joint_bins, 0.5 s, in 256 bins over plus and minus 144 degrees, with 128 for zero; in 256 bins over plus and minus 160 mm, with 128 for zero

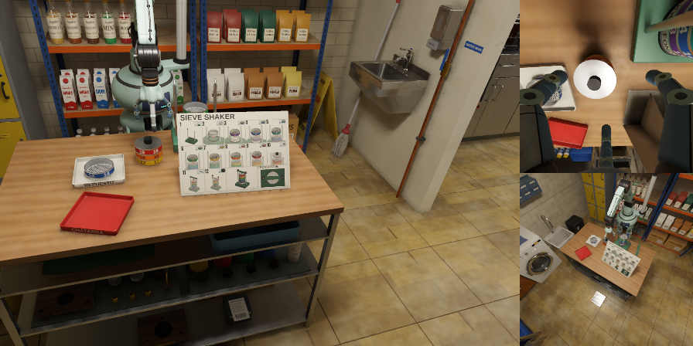R joints 17 31 97 2 47 -60, 490 -156 179, 0 0 -100, 75 66 0, 124, tips 0 -70 147, 61 35 147, -61 35 146. Torso joints 309. Base. Camera 1791 -581 879, -66 49 -57, 55 83 8

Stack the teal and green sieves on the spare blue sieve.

120 118 134 127 132 137 223 128 128 128 128 128 128 128 128 128 128 128 128 128
